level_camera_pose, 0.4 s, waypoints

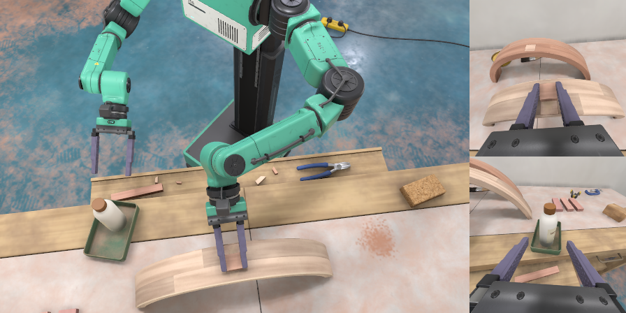R -331 862 398, -7 49 -87, -100 0 8, 80. L -5 782 143, 13 60 -79, -99 0 -16, 33. Camera 998, 0 89 45, 100 0 0
R417715350493549413400500508080 L499695286513560421401500484033

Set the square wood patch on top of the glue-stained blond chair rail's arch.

L499695286513561421401500484054
